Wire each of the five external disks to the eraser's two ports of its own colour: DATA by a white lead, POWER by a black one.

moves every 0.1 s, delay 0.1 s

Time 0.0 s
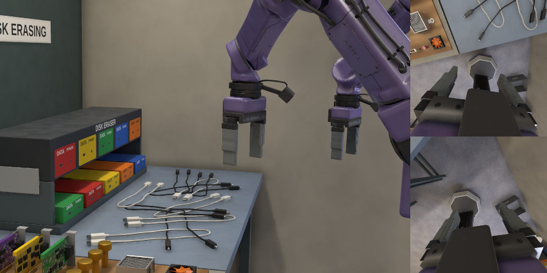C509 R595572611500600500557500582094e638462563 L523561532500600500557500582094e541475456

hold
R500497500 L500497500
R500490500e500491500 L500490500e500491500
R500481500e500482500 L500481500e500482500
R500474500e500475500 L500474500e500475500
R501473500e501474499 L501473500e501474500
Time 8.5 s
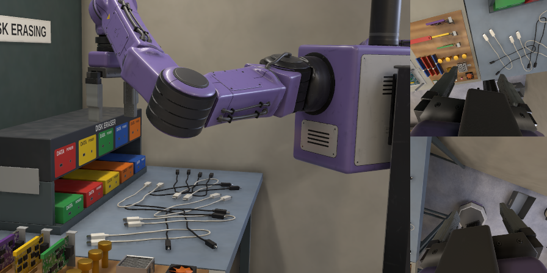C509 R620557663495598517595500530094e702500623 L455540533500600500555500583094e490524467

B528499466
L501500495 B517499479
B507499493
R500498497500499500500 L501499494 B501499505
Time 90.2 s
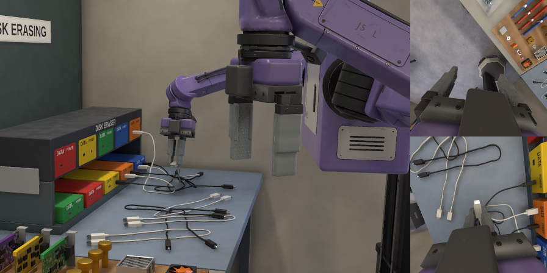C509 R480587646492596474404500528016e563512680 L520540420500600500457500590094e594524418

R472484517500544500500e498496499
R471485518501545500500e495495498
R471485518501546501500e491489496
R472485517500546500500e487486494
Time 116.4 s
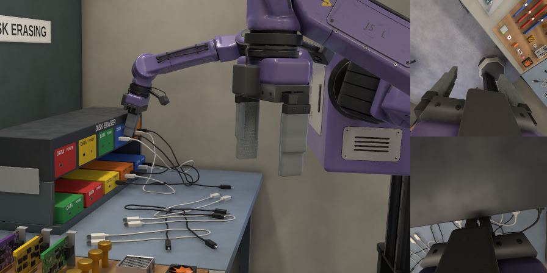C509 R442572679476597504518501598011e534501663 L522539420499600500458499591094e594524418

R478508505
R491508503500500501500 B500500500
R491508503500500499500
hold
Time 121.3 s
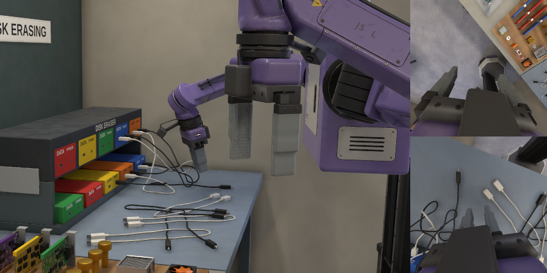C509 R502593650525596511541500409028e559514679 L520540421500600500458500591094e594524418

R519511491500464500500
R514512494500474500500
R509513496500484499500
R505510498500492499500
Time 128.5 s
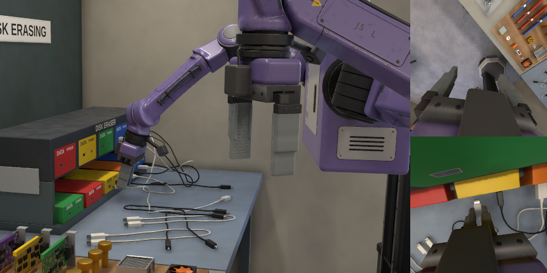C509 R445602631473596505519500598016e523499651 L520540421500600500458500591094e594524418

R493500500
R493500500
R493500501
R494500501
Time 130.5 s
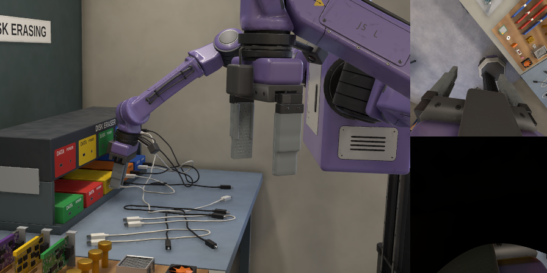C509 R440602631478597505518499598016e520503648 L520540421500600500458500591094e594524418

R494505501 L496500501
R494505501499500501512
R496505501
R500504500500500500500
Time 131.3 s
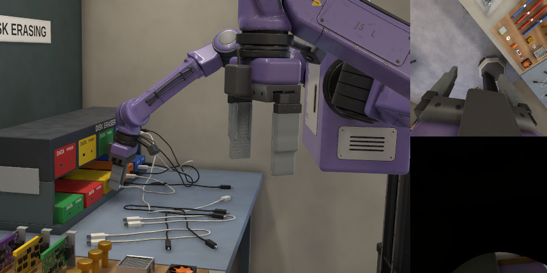C509 R440603631477597505518500598028e519503648 L520540421500600500458500591094e594524418

hold
R501494500
R504486498 L501499500
R510476488500498500500
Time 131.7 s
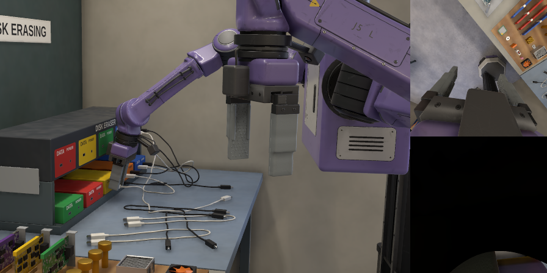C509 R440602632477597505518500598028e520503648 L519540421500600500458500591094e594524418

R515472476500494500500e510479504
R520479457500490501500
R523490442500486501500
R526499431500484501500e495485481
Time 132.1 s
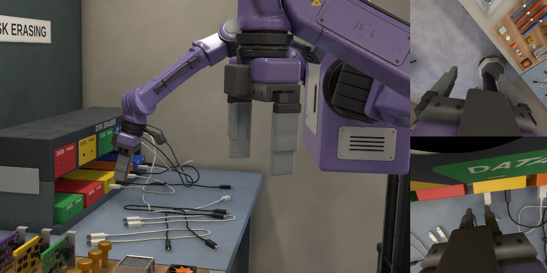C509 R445594622476597503511500599028e523495649 L520539421500600500458500591094e594524418

R527502428500483501500e492488477
R527503428499483502500e491490474
R526502430499484502500e490491471
R524502437499485501500
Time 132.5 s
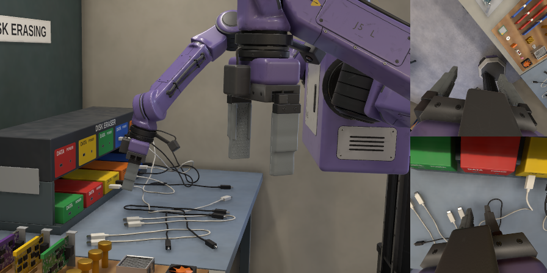C509 R454594596474596498490500599028e520490641 L520540421500600500458500591094e594524418

R520503446499487501500
R515507462499491500500
R509510476499494500500
R504509489
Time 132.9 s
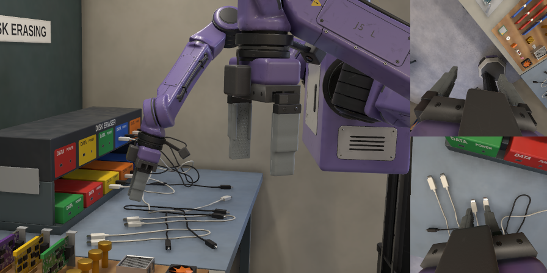C509 R460596577473596493475500597028e517488631 L520540421500600500458500591094e594524418

R501506496
hold
hold
hold
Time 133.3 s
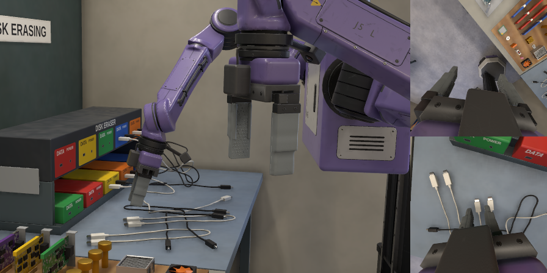C509 R461598576474596492474501597028e515490629 L520540421500600500458500591094e594524418

R501505500
R502511499500501500500
R503521498e494510491
R503527498501502500500e492514489
R502527498
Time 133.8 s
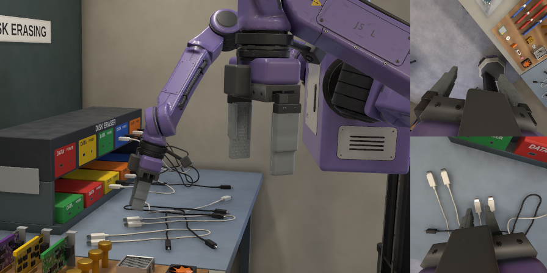C509 R461601575474596493475501597028e514491627 L520540421500600500458500591094e594524418

R501521499
R501513500
R500507500
hold
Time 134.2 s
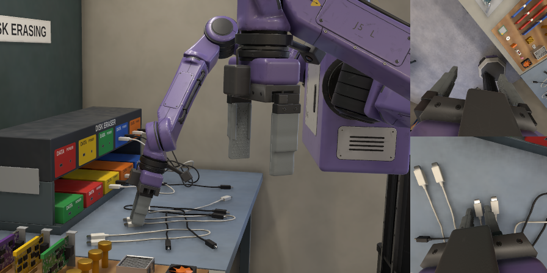C509 R462610575474596494476500597028e512496624 L519540421500600500458500591094e594524418

R500501500500500501472
hold
hold
hold
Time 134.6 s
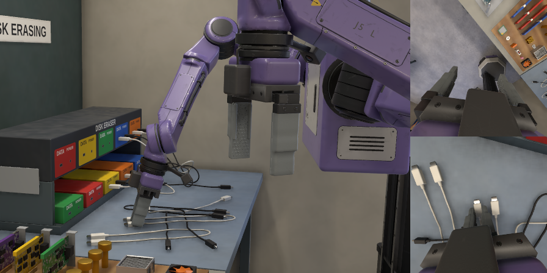C509 R462610575473596494476499597016e511496623 L520540421500600500458500591094e594524418

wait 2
R500493500
R498484499500501500500
R490474494499506500500
R479469488500512499500e502493494
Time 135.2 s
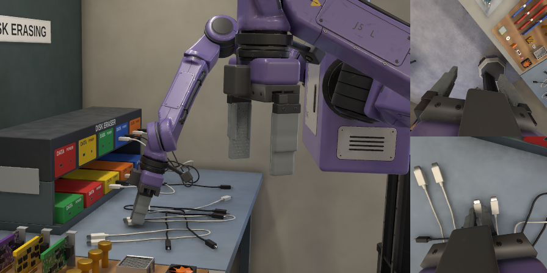C509 R462608575473596494476499597016e512494624 L519540421500600500458500591094e594524418

R463474480500521499500e495505478
R451484474500527500500e490518464
R446496474499527500500
R449502479499522501500
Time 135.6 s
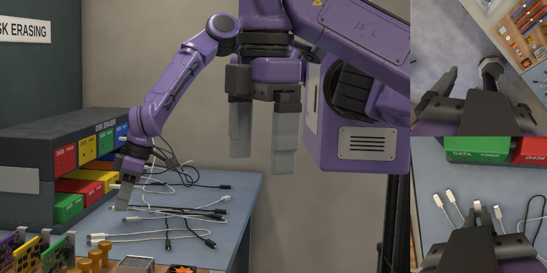C509 R450599569473596500498500600016e511495617 L520539421500600500458500591094e594524418

R459506489499513501500
R470508498500506501500
R482507502500502501500
R491505502
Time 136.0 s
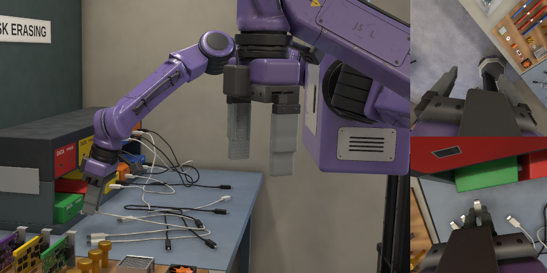C509 R435601564474596504518500598016e507507606 L519540421500600500458500591094e594524418

hold
hold
hold
hold
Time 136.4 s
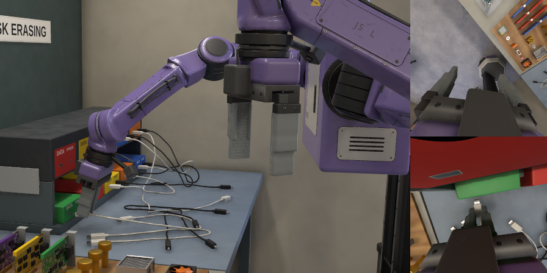C509 R432602564473596505519500598016e507509605 L520540421500600500458500591094e594524418

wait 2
R499500501
R497500502
R495500503
R493500503
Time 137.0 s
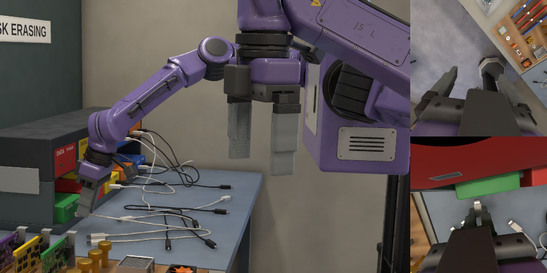C509 R432602565473596505519500598016e507510605 L520540421500600500458500591094e594524418

R493500502
R493500501
R492500501501500501500
R490500502
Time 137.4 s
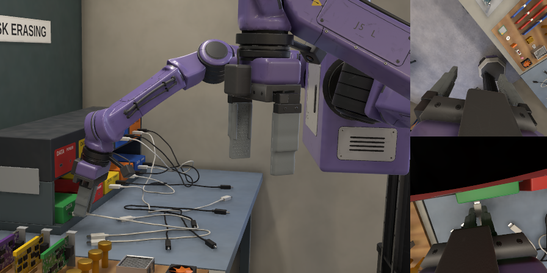C509 R430602565474596505519500598016e507512605 L520539421500600500458500591094e594524418

R488500502
R486500503
R483500503
R481500504 L496501500
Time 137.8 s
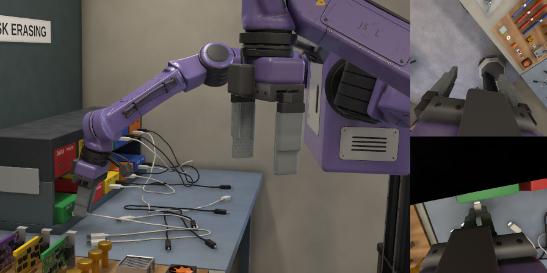C509 R430602565475597505519499598016e507514603 L521539421500600500458500591094e594524418

R478500503
R476501504
R495504500500500500500
hold
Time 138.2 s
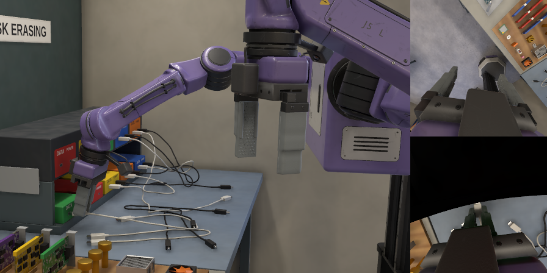C509 R430602565477597506519499598016e507516602 L522539421499600500458500591094e594524418

hold
hold
hold
R496503501500500500500
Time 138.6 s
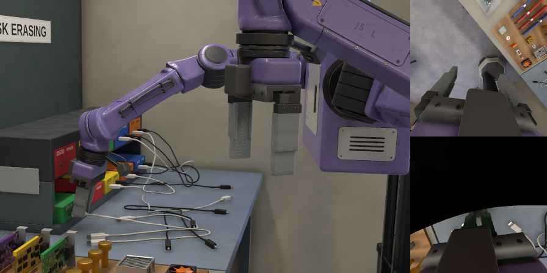C509 R430602565478597505519499598016e507514603 L520539421500600500458500591094e594524418

R496503501500500500500
R497503501500500502500
R499503501500500504500
R503503501500500504500
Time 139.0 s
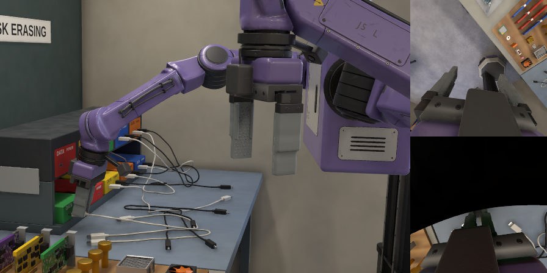C509 R430602565477597505519499598016e507514603 L520539421500600500458500591094e594524418

R506502501500500503500
R506501500
R505499500
hold
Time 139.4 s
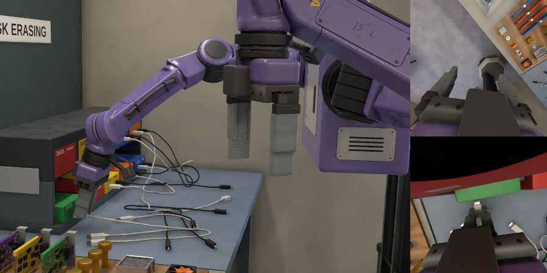C509 R431603565473596505519500598016e507510604 L519540421500600500458500591094e594524418

hold
hold
hold
R499499501500499499500
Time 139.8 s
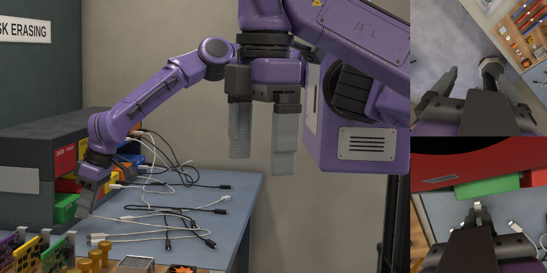C509 R432603565473596505519500598016e507510604 L520540421500600500458500591094e594524418

R497497501
R496497502499500498500
R494498502499500499500
R494500502
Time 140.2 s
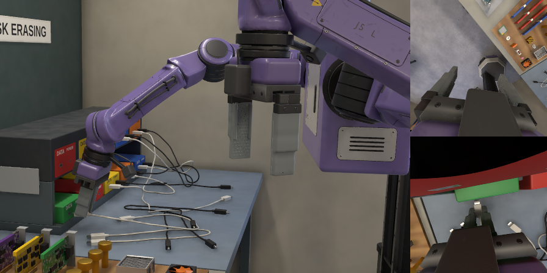C509 R431602566474596505519500598016e507510605 L520540421500600500458500591094e594524418

R493500501
R492499501
R490499502
R487500502
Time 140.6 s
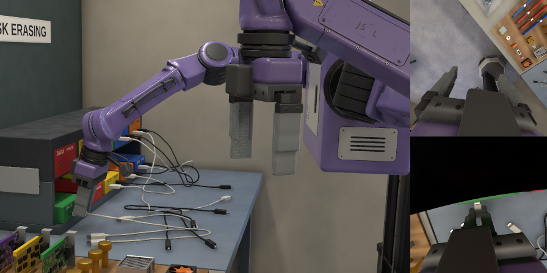C509 R430602566476597504519500598016e507513604 L520539421500600500458500591094e594524418

R485500503
R482500503
R480500503
R478500504
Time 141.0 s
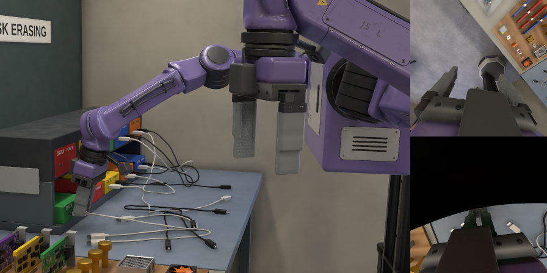C509 R430602566478597504519500598016e507515603 L521539421500600500458500591094e594524418

R475500504
R495504500500500500500
hold
hold
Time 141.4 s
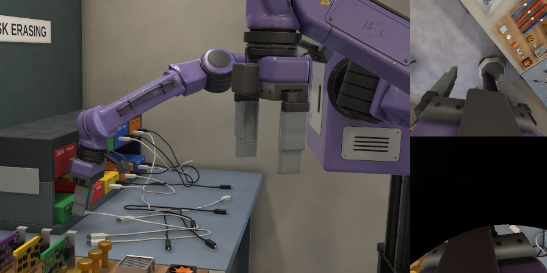C509 R429601566479598504519500598016e507517602 L522539421499600500458500591094e594524418

hold
hold
hold
R499498500500500503500
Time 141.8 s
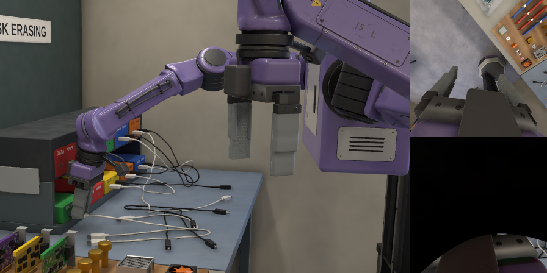C509 R429603565480598504518500598016e507516602 L520540421500600500458500591094e594524418

R501497500500501505500
R505496499501501505500
R509496498501501504500
R509498498500500502500
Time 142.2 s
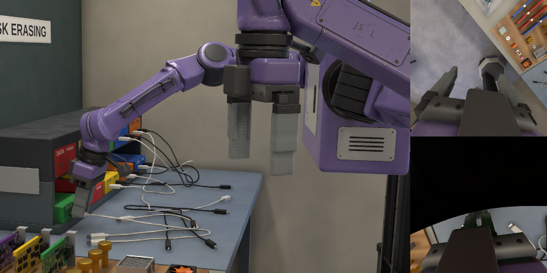C509 R429602565475597505519500598016e507512603 L519540421500600500458500591094e594524418

hold
R502500501
hold
hold
